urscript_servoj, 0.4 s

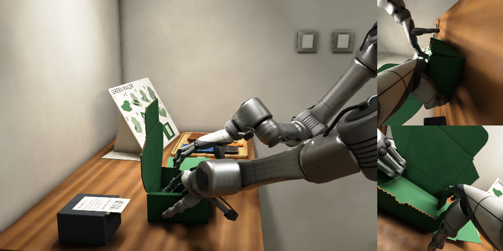R joints 32 16 -52 101 -7 -82 64, 644 -31 57, 19 0 -98, 98 -3 19, 104, tips 8 -16 131, 25 128 125, 7 133 124, -11 129 121. L joints 48 55 -76 96 61 -3 -47, 707 176 37, 70 -16 -70, 6 98 -16, 32, tips 15 -26 134, 24 -74 136, 7 -75 135, -11 -76 131. Torso joints 778. Base. Camera 538 1118 463, 12 -97 -22, -99 -13 -1
servoj([0.5603, 0.2874, -0.9020, 1.7565, -0.1205, -1.4397, 1.1136]) # right
rq_move(0) # right
set_thumb([0.008, -0.016, 0.131]) # right
set_index([0.025, 0.128, 0.125]) # right
set_middle([0.007, 0.133, 0.124]) # right
set_ring([-0.011, 0.129, 0.121]) # right
servoj([0.8296, 0.9656, -1.3281, 1.6818, 1.0639, -0.0590, -0.8174]) # left
rq_move(177) # left
set_thumb([0.015, -0.026, 0.134]) # left
set_index([0.024, -0.074, 0.136]) # left
set_middle([0.007, -0.075, 0.135]) # left
set_ring([-0.011, -0.076, 0.131]) # left
set_torso([0.778])
set_base([0.000, 0.000, 0.0000])

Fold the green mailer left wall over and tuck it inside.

servoj([0.5619, 0.2862, -0.8986, 1.7530, -0.1084, -1.4430, 1.1105]) # right
set_middle([0.007, 0.129, 0.126]) # right
servoj([0.8541, 0.9778, -1.3665, 1.6778, 1.0827, -0.0312, -0.8227]) # left
rq_move(196) # left
set_thumb([0.016, -0.031, 0.134]) # left
set_index([0.025, -0.073, 0.136]) # left
set_middle([0.007, -0.070, 0.135]) # left
set_ring([-0.011, -0.072, 0.131]) # left
set_base([0.000, 0.000, 0.0002])
